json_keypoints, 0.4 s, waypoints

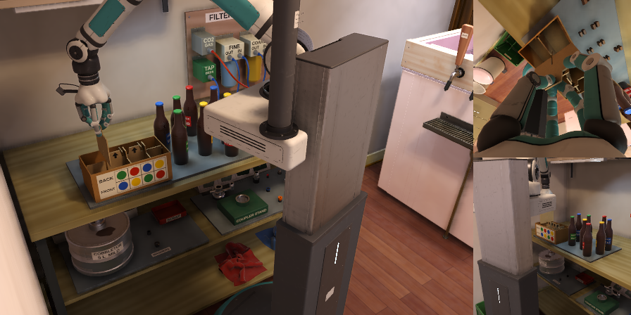R 572 288 247, -1 -2 -100, -27 -96 3, 1, tips 0 -5 144, 41 -13 147, 6 8 144, -6 8 144, -41 -13 147. Base. Camera -579 899 888, 57 -63 -52, -73 -68 1
{"arm": {"points": [573.5, 291.4, 366.8, 575.1, 298.5, 246.5, 569.4, 278.4, 247.1], "thumb": [0.0, -4.7, 144.2], "index": [40.8, -13.2, 147.1], "middle": [6.0, 8.4, 144.4], "ring": [-5.7, 8.5, 144.3], "little": [-41.1, -13.0, 146.9]}, "base": [0.0, 0.0, 0.000]}

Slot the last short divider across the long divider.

{"arm": {"points": [572.4, 290.7, 308.0, 574.0, 297.4, 187.7, 568.5, 278.2, 188.3], "thumb": [0.0, 15.5, 128.0], "index": [40.5, -13.6, 147.0], "middle": [-2.7, -2.3, 136.2], "ring": [2.0, -2.3, 136.4], "little": [-41.4, -13.4, 147.1]}, "base": [0.1, 0.0, 0.000]}
